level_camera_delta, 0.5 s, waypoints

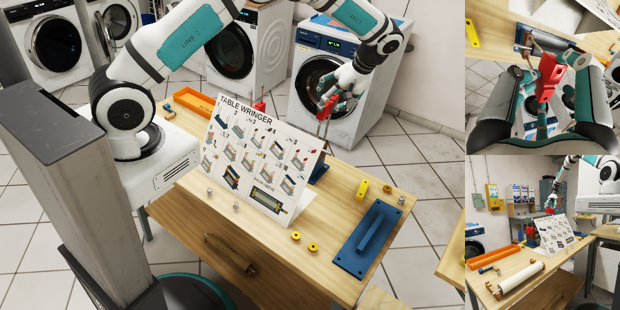R 310 568 874, -27 93 24, -18 -29 94, 65, tips 0 -20 147, 50 -18 149, 29 39 146, -33 42 149, -20 -7 147. Base. Camera 879, 0 67 75, 100 1 0

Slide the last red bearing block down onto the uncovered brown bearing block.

R501590499501500500485t500499500i490505499m501500500r508493499l500500500 B500500500
